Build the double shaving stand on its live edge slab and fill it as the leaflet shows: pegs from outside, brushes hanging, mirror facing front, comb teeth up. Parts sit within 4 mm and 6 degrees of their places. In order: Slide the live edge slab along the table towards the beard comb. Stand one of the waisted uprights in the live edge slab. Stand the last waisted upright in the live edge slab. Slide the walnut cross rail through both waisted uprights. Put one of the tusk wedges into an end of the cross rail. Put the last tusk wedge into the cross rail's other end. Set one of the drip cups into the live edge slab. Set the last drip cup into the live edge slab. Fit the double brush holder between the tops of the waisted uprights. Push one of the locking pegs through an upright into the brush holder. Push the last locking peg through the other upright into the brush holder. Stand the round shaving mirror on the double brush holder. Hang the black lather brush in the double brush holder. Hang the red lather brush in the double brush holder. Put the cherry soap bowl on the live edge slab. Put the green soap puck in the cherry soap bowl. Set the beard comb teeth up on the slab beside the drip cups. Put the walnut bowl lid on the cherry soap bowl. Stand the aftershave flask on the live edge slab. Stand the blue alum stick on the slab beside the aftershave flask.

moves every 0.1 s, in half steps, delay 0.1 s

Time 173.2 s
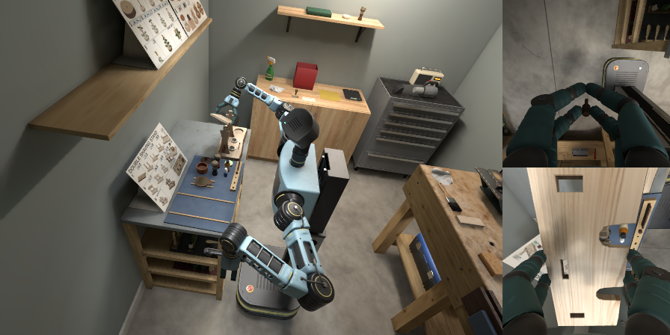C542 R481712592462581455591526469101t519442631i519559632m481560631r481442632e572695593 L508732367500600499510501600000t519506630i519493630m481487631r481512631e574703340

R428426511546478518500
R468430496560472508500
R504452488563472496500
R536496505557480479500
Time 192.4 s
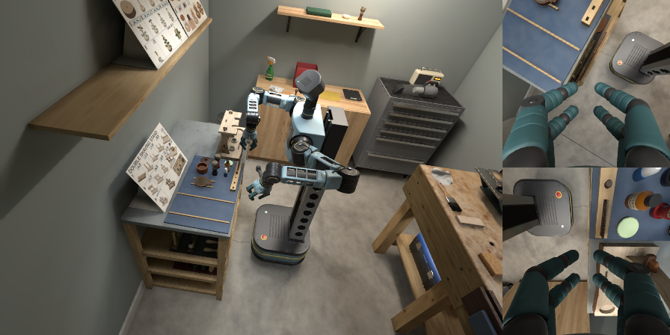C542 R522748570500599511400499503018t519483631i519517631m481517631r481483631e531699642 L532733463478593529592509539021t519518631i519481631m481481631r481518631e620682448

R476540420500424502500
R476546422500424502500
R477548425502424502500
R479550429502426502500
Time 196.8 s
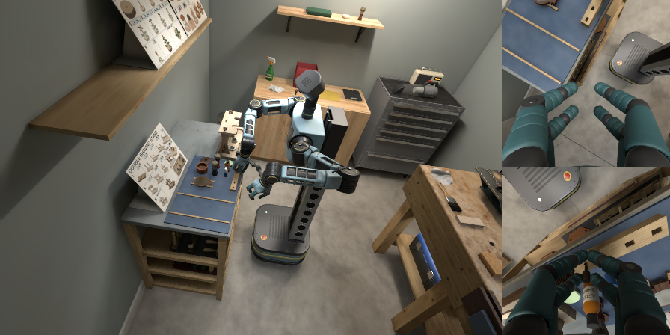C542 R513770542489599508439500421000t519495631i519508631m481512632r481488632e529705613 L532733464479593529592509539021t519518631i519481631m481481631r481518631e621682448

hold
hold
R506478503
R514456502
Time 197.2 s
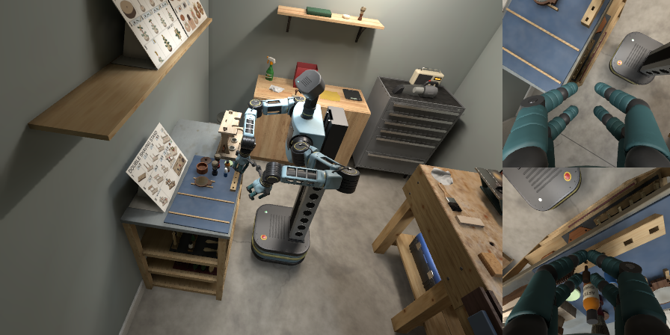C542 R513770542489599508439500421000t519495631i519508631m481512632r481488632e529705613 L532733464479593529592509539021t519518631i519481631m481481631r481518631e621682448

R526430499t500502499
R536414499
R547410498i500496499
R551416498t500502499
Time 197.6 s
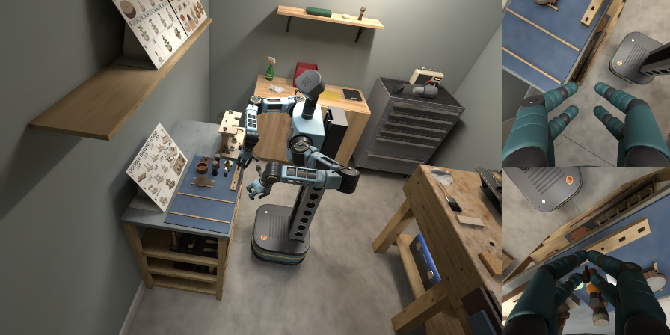C542 R518757542489599508439499420000t519495631i519508631m481512632r481488632e529700614 L532733464479593529592509539021t519518631i519481631m481481631r481518631e621682448

R545432498
R536448499
R522470499i500497498
hold
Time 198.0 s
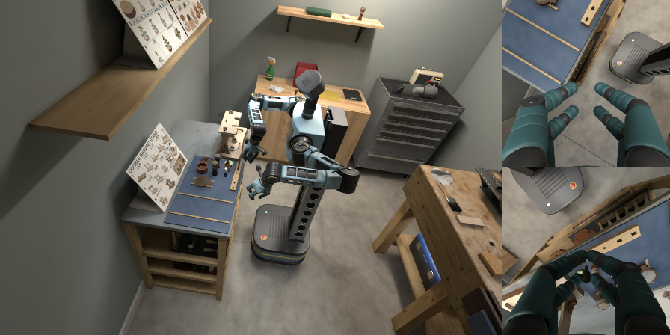C542 R525745541489599508439499420000t519495631i519508631m481512632r481488632e529695614 L532733464479593529592509539021t519518631i519481631m481481631r481518631e620682448

Rt500502499
hold
hold
R504504502 L502502502
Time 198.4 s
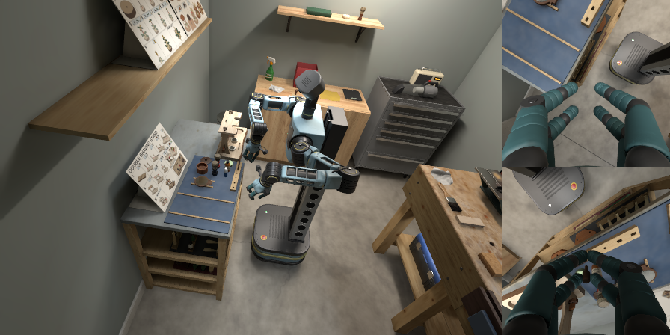C542 R525745541489599508439500421000t519495631i519508630m481512632r481488632e529694613 L532733464479593529592509539021t519518631i519481631m481481631r481518631e620682448

R502514502e501520496 L502514502e498516498
R502528502e501536496 L502530502e500532500
R502544502e501550496 L502546500e500548500
R502558502e500556498 L502558500e500556500
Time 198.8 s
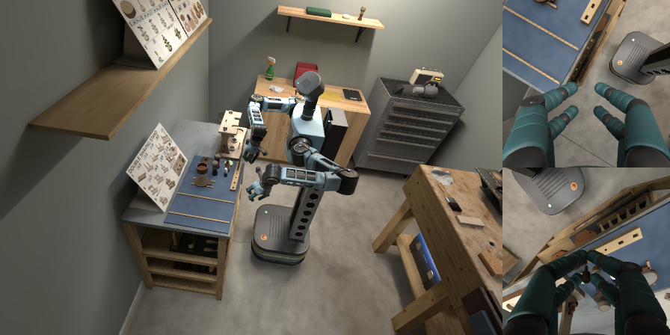C542 R526749541489599508439500421000t519495631i519508630m481512632r481488632e529699613 L532738464479593529592509539021t519518631i519481631m481481631r481518631e620686448

R502566502e500560498 L502564502e500558500
R502562502e500560498 L502562502e500556500
R502558502e501558496 L502556502e500556500
R502556502e501556496 L502554502e500556500
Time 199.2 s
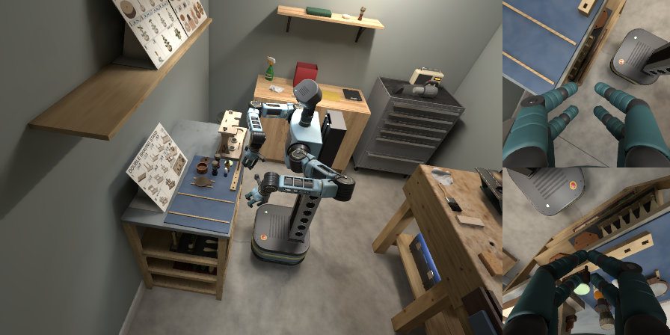C542 R525760541489599508439500421000t519495631i519508630m481512632r481488632e529707613 L532748463479593529592509539021t519518631i519481631m481481631r481518631e620694448

R502556502e501556496 L502554502e500556500
R504552502e501554496 L502552502e500556500
R504548502e501552496 L504548502e502556500
R502538502e501546496 L504536501e502552500
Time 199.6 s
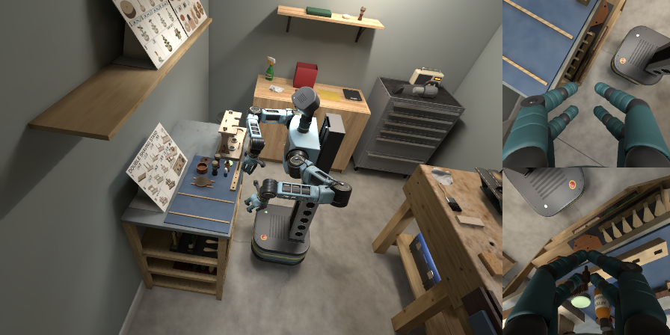C542 R526770541489599508439500421000t519495631i519508630m481512632r481488632e529717613 L532758464479593529592509539021t519518631i519481631m481481631r481518631e620704448

R502522502e501530496 L502522500e500532500
Le500516498
L502502502
hold
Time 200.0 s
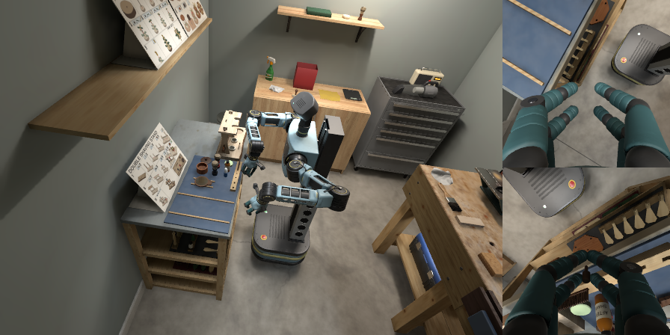C542 R526773541489599508439500421000t519495631i519508630m481512632r481488632e529723613 L532762463478593528592509539021t519518631i519481631m481481631r481518631e620711448

hold
R498478518492504497500
R495454538483510492500
R494428566471516488500
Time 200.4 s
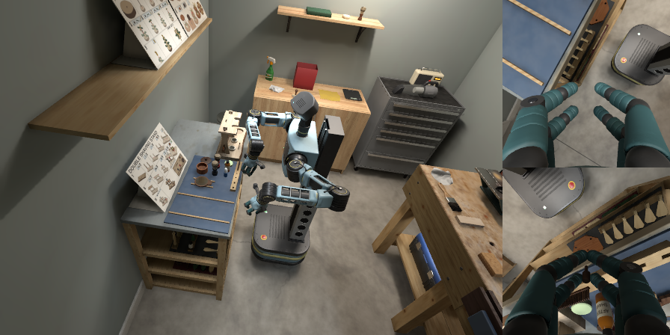C542 R525770544491599504437498422000t519495631i519508630m481512632r481488632e528723618 L532762463479593529592509539021t519518631i519481631m481481631r481518631e620711448

R495416586464520483500
R497410602460522481500
R500412613458522481500
R501416619458522481500
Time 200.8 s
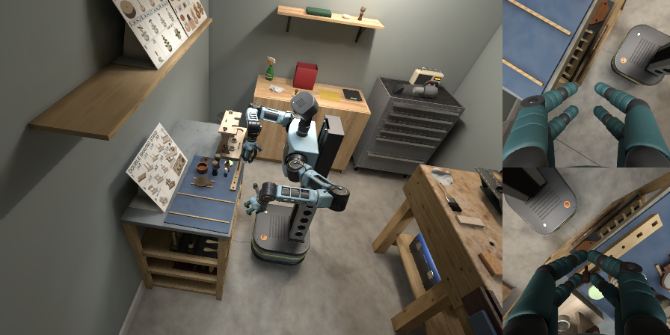C542 R525757557499599484429488431000t519495631i519508630m481512632r481488632e530723636 L532762464479593529592509539021t519518631i519481631m481481631r481518631e620711448

R500422623456524478500
R500428627456524478500
R499432631458524479500
R497436633458522479500
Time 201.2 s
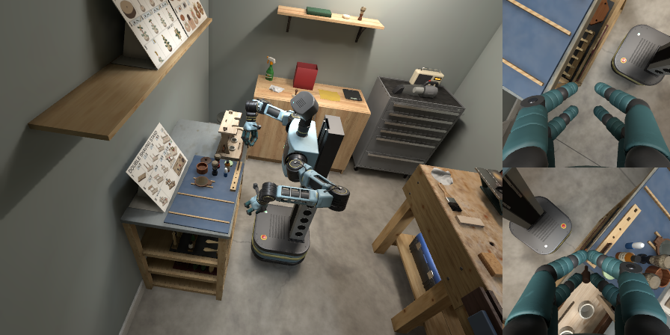C542 R525741581506588454416479449000t519495631i519508630m481512632r481488632e547730668 L532762464479593529592509539021t519518631i519481631m481481631r481518631e620711448

R495440632458522479500
R491444634456524478500
R487448635456524478500
R480452637456522480500
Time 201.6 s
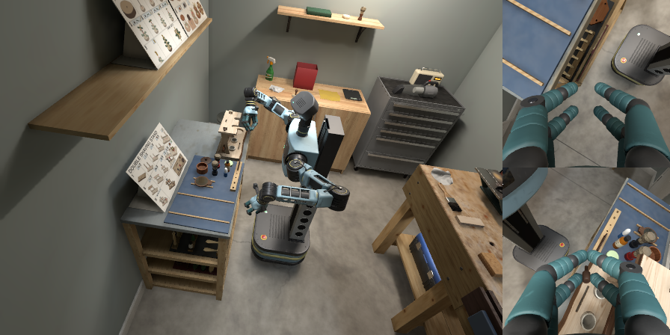C542 R523730605507572431408478468000t519495631i519508630m481512632r481488632e568733684 L532762464479593529592509539021t519518631i519481631m481481631r481518631e620711448

R472458636456522480500
R463466634456524480500
R451474631456524480500e545492514
R434486625456524480500
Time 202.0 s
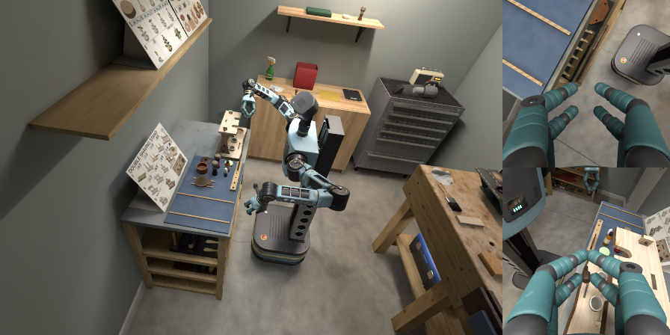C542 R517723628503549413402484488000t519495631i519508630m481512632r481488632e581732688 L532762464479593529592509539021t519518631i519481631m481481631r481518631e620711448

R419498615456524480500
R407512595458524481500
R402524572460522483500
R413528547468518486500
